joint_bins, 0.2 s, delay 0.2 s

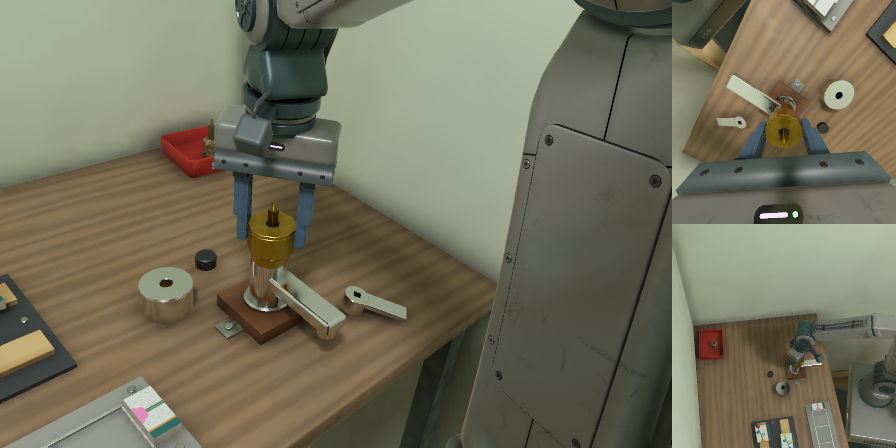R joints 3 1 3 117 0 62 -147, 432 -1 110, 1 0 -100, 54 84 0, 48. Torso joints 393. Camera -28 205 452, 72 -44 -54, -45 -88 12

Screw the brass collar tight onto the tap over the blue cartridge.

127 128 127 128 129 128 208 88 128
